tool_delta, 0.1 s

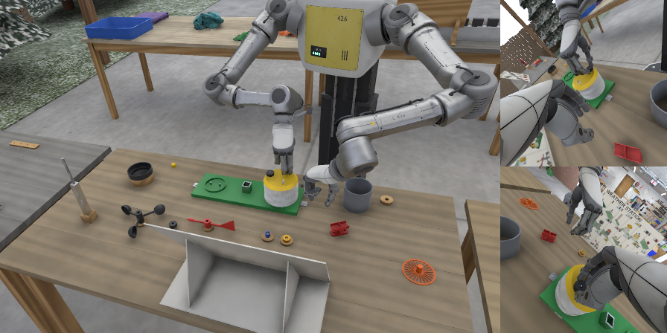R 75 725 969, 1 100 1, -14 1 -99, 18, tips 16 33 134, 25 68 135, 7 66 134, -11 47 60. L 157 715 797, 0 100 1, 75 0 -67, 33, tips 15 -26 134, 26 -75 135, 7 -75 136, -11 -44 71. Base. Camera 847, -4 59 81, 100 7 0

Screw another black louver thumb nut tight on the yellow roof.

R502501499499499536501t500501499i500501500m500501500r500499500 L500501500500500500501t500500499i500500500m500500500r500500500 B500500500
